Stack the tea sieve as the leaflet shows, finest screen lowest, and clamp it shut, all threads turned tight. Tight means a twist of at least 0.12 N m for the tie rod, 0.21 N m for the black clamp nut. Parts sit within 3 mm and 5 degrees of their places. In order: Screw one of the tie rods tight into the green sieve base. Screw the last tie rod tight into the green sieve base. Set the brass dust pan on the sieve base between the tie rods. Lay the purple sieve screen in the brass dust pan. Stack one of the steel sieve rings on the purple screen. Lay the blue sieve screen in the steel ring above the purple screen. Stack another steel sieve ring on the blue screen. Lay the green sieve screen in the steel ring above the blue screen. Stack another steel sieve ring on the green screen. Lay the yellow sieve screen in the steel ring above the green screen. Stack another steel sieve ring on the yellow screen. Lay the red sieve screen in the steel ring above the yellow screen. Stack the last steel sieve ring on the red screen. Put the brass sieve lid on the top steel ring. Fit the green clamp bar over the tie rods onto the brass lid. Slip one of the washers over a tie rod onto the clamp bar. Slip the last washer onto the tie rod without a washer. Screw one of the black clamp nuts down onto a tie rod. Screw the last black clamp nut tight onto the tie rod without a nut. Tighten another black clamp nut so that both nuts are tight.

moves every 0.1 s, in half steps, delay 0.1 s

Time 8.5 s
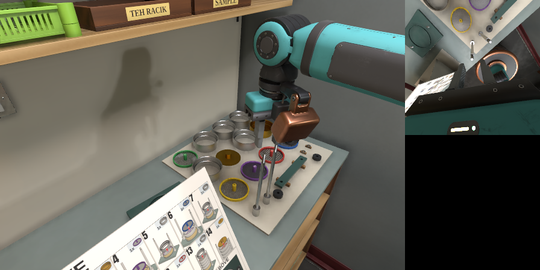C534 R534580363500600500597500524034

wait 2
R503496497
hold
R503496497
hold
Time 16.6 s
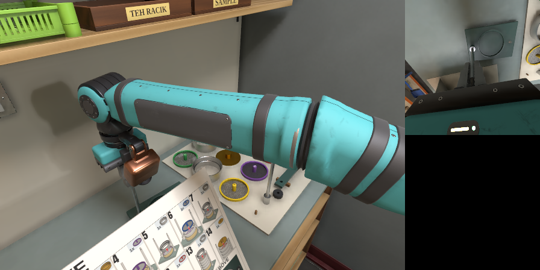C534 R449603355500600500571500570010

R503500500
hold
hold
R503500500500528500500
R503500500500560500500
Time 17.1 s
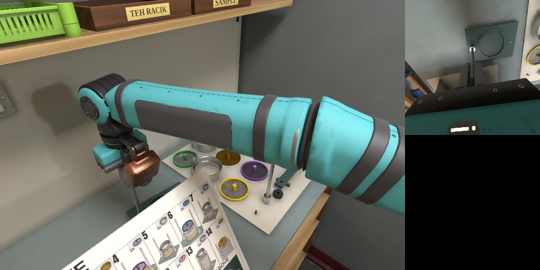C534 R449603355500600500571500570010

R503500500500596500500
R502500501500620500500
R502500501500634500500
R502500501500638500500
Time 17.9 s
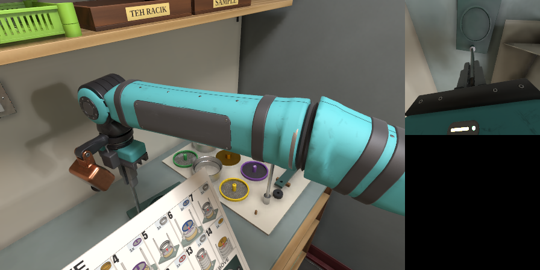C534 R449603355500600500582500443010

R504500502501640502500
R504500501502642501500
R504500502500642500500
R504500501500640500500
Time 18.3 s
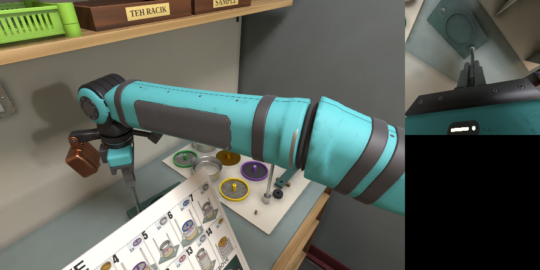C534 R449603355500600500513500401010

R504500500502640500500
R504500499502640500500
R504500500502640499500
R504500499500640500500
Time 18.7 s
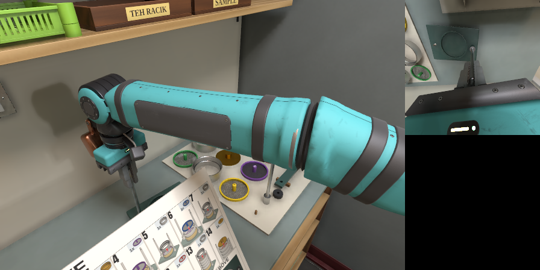C534 R449603355500600500436500423010

R504500499500640500500
R504500500502640501500
R504500500502640501500
R504500499500642500500
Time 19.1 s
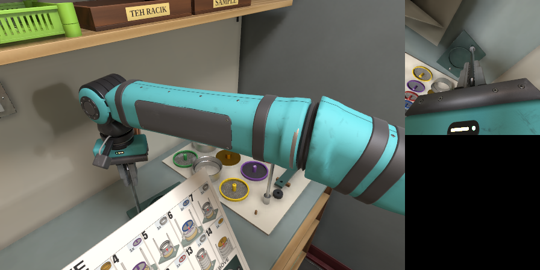C534 R449603355500600500400500495010

R504500500500642500500
R504500499500640500500
R504500498500640500500
R502500499500640500500
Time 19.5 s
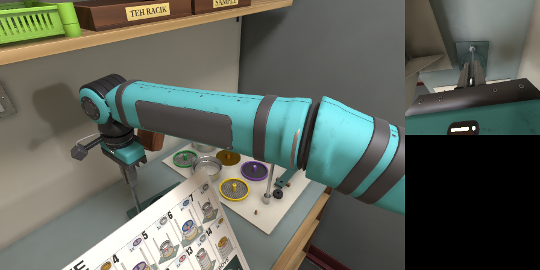C534 R449603355500600500429500571010

R503500500500640500500
R503500499500626500500
R502500499500606500500
R502500500500570500500
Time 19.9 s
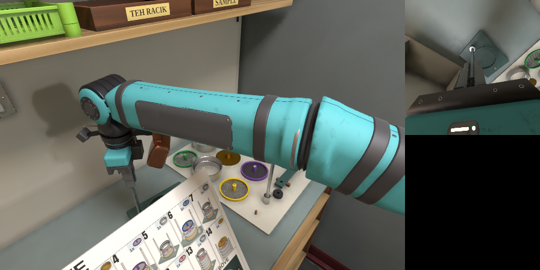C534 R449603355500600500500500600010

R502500500500538500500
hold
hold
hold
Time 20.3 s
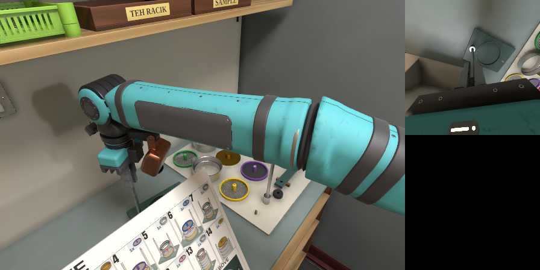C534 R449603355500600500524500597010

R504500499500472500513
R504500499500440500500
R504498499500404500500
R504496500500380500500
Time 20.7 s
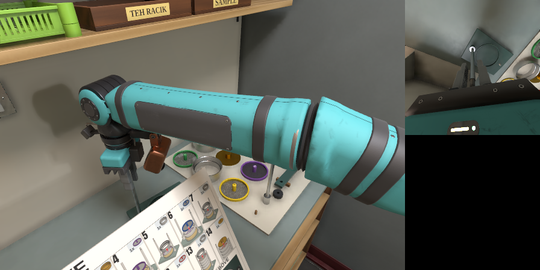C534 R449604355500600500504500600023

R504496500500366500500
R502496499500362500500
R503496499500362500500
R503496500502362501500
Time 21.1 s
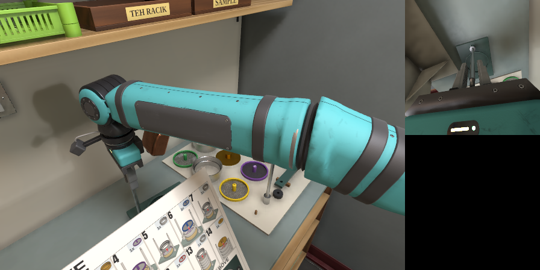C534 R449604355500600500432500574023

R503498500501360501500
R503498498500360500500
R504496499500360500500
R502496500500362500500
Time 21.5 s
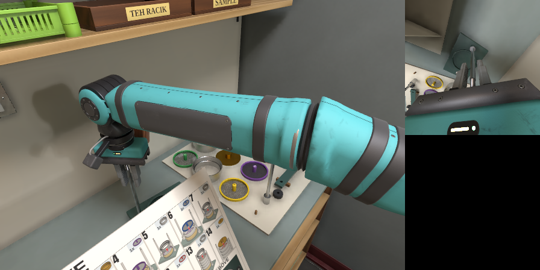C534 R449604355500600500400500500023

R502496500500362502500
R503498499500362500500
R503498499500362500500
R504496498500362500500
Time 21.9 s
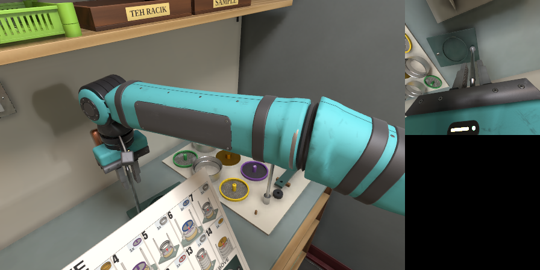C534 R449604355500600500432500426023

R503496500500360500500
R504496500498360501500
R502498500500360500500
R502498500500362500500
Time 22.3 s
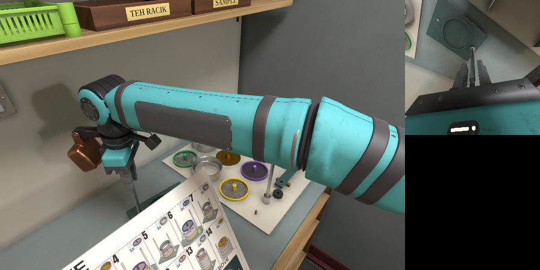C534 R449604355500600500509500400023

R502496498500362500500
R503496499498362499500
R503496499498362499500
R503498500500360500500
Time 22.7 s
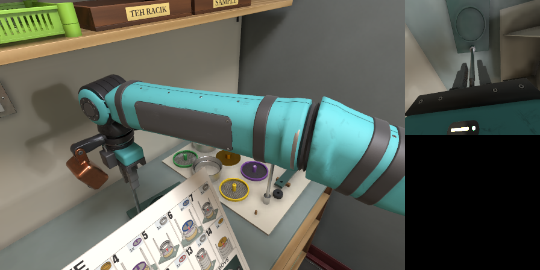C534 R449604355500600500579500439023

R503498501500360500500
R504496499500360500500
R502496500500362500500
R502498498500376500500
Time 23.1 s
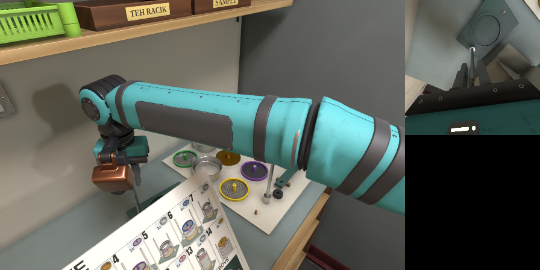C534 R449604355500600500598500517023

R502498499500396500500
R503498499500432500500
R503496500500464500500
hold
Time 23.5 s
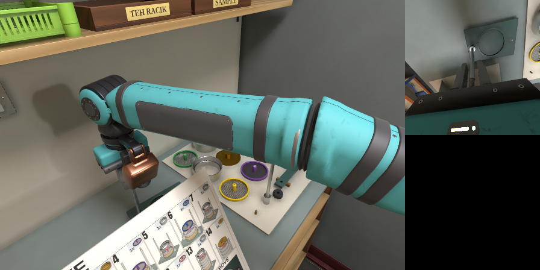C534 R449604355500600500573500568023

hold
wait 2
R503498500500502500477
hold
hold
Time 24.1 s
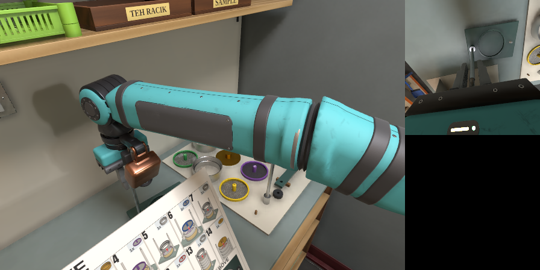C534 R449604355500600500571500570020

hold
R503498500500504500500
R503498500500528500500
R503498500500558500500
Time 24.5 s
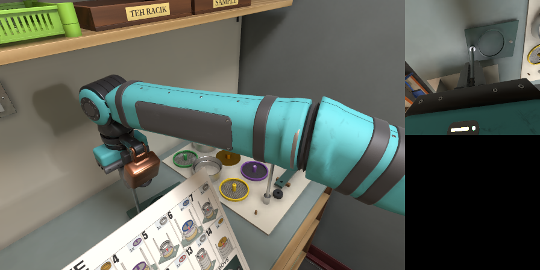C534 R449604355500600500573500569010

R503498500500594500500
R502498501500618500500
R502498501500632500500
R502498501500638500500
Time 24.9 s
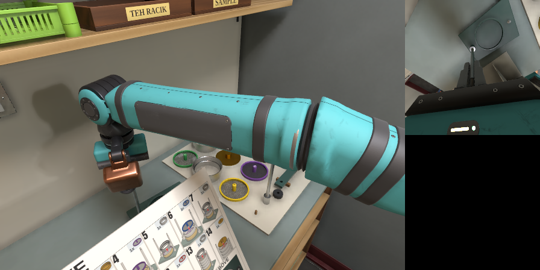C534 R449604355500600500598500520010

R504498500500640500500
R504498500500640500500
R504498501500640500500
R503498501500640500500
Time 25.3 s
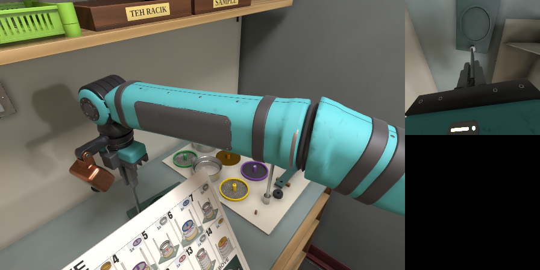C534 R449604355500600500581500442010

R503498500500640500500
R504498501500640500500
R504498500500638500500
R504498501500638500500
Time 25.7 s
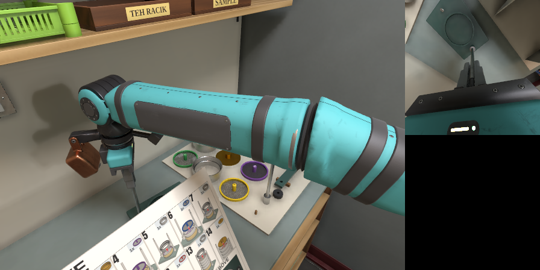C534 R449604355500600500512500401010

R504498500500638500500
R504498499502640500500
R504498498502640499500
R504498499502640499500
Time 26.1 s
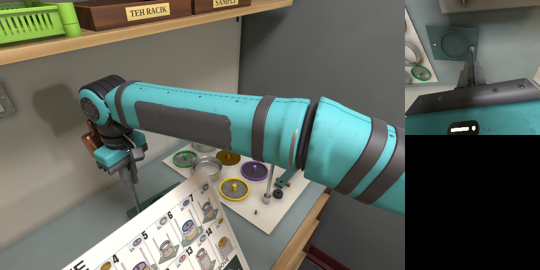C534 R449604355500600500435500424010

R503498500500638500500
R503498499500638500500
R503498499500638500500
R504498499500640500500
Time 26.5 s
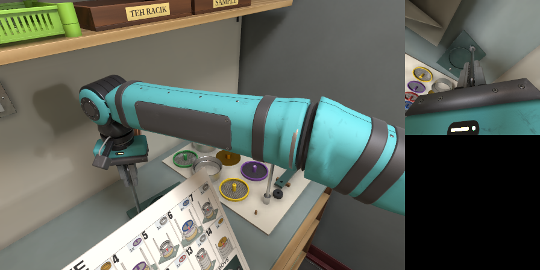C534 R449604356500600500400500496010

R504498500500640500500
R502498499500640500500
R502498499502638499500
R503498500502638499500
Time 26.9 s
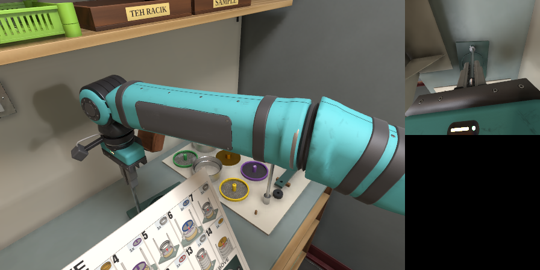C534 R449604355500600500430500572010

R503498500500638500500
R503498499500624500500
R502498501500606500500
R502498500500570500500
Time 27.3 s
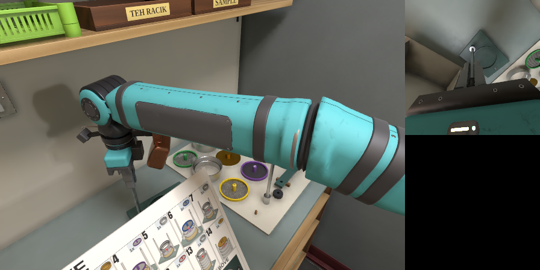C534 R449604355500600500501500600010

hold
hold
hold
hold
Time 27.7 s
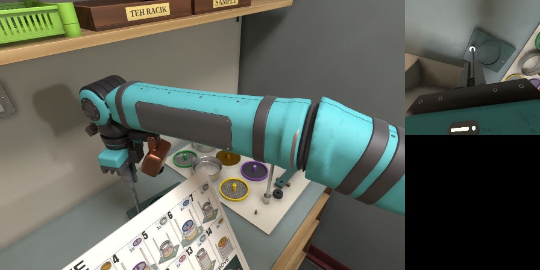C534 R449604355500600500524500597010

R502498500500472500513
R502498500500440500500
R502498500500404500500
R504496500500380500500
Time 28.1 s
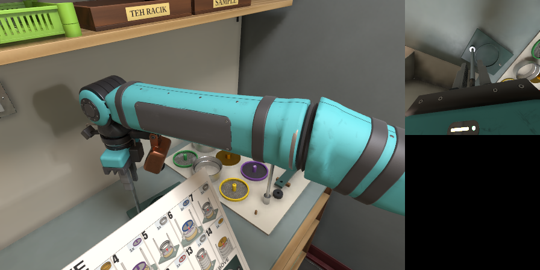C534 R449604355500600500504500600023

R504496500500368500500
R504496499500362500500
R503496499500362500500
R503496500500360500500
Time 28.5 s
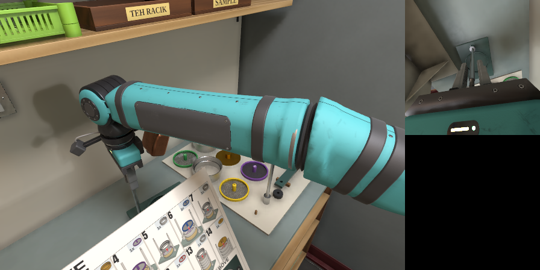C534 R449604356500600500433501574023

R501496499500362500500
R502498499501362502500
R504498499501362502500
R504496500500360502500
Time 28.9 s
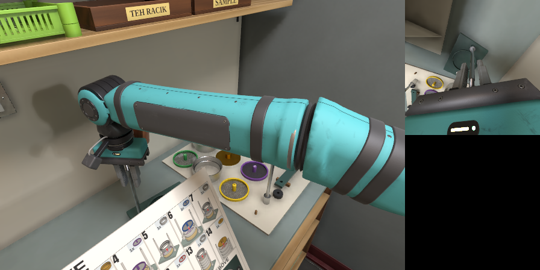C534 R449604356501600500400501501023

R504496500500360500500
R503496499500360500500
R503498499500362500500
R503498500500362500500
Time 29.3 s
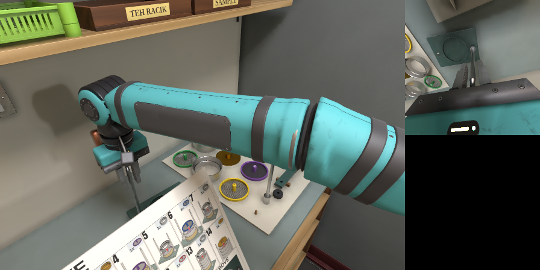C534 R449604355501600500432501426023

R503496500500362500500
R502496499498360501500
R502496500498360500500
R504498500498362500500
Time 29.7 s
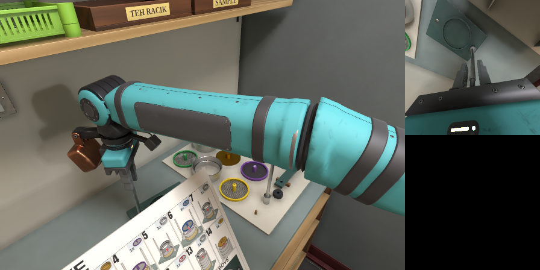C534 R449604355500600500508500400023

R502498498500362500500
R503498499500362500500
R503496499500360500500
R503496500500360500500
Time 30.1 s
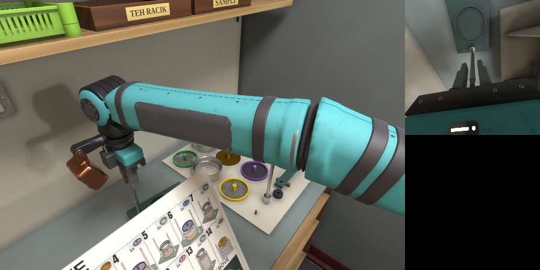C534 R449604355500600500579500439023

R503496501499362498500
R502496499499362498500
R502498500500362500500
R502498498500376500500
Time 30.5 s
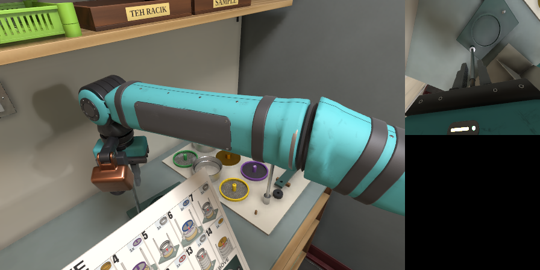C534 R449604356500600500599500517023

R504496499500394500500
R503496499500430500500
hold
hold
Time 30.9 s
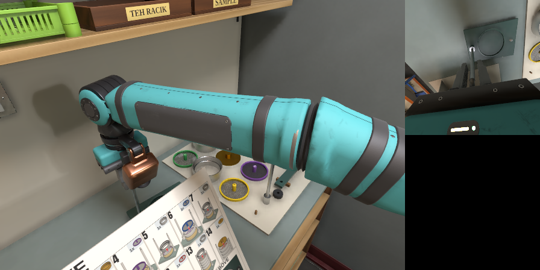C534 R449604356500600500573500568023

hold
R503498500500500500500
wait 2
R504496499
R503496497500500500477
hold
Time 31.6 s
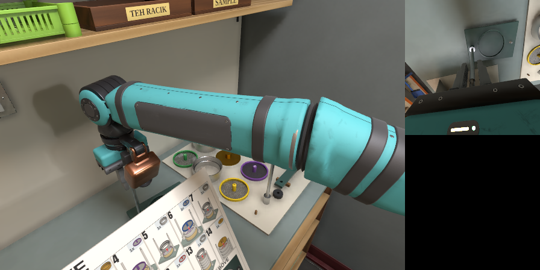C534 R449604356500600500572500570023

hold
hold
hold
R503496500500522500500
R503496500500550500500
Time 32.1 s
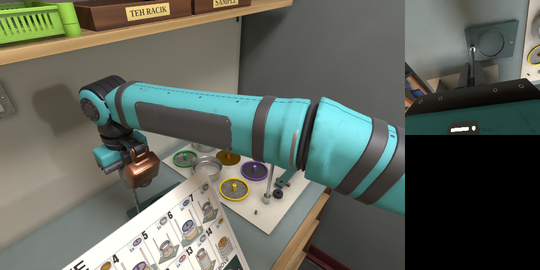C534 R449604355500600500572500570010

R503498500500588500500
R503498500500614500500
R503498499500630500500
R504498499500636500500
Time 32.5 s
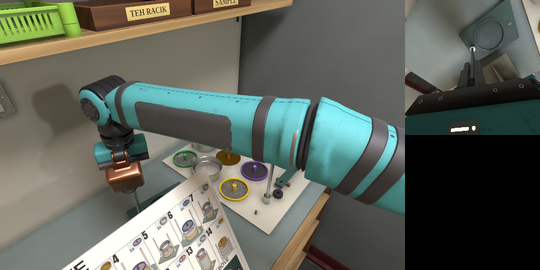C534 R449604355500600500597500525010

R504498501500638500500
R504498500500640500500
R504498499500640500500
R504498500500640500500
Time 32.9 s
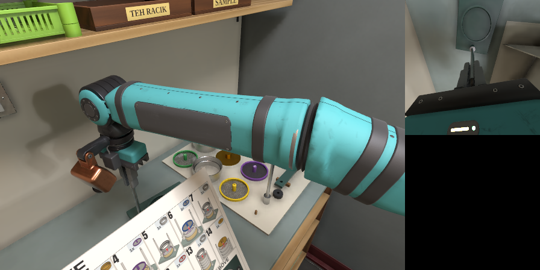C534 R449604355500600500584500446010

R504498499500638500500
R503498500500638500500
R504498500500638500500
R504498499500640500500
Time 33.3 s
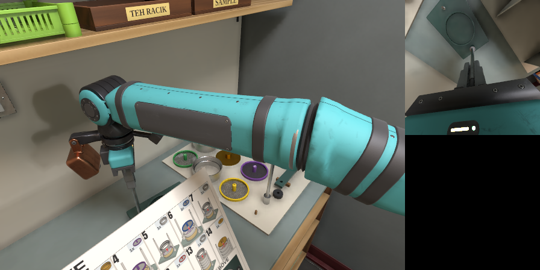C534 R449604355500600500517500401010

R504498498500640500500
R504498499500640500500
R504498499500638500500
R504498500500638500500
